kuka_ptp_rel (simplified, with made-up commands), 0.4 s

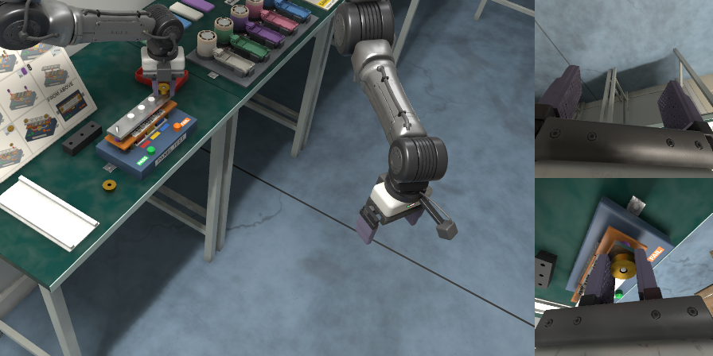R joints -14 28 -94 99 -16 -72 -63, -94 -90 110, 0 0 -100, 32 95 0, 27. L joints 21 -2 -19 71 5 -92 19, 513 104 212, 0 0 -100, 0 -100 0, 94. Torso joints 687. Base. Camera 906 -474 1022, -53 39 -75, 48 87 12

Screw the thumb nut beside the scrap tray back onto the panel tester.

R: PTP_REL {A1 -11.97, A2 -1.10, A3 16.37, A4 0.01, A5 -4.57, A6 4.18, A7 37.63}
R: GRIP(15.9)
L: PTP_REL {A1 0.08, A2 0.01, A3 0.01, A4 -0.09, A5 0.01, A6 0.04, A7 -0.02}
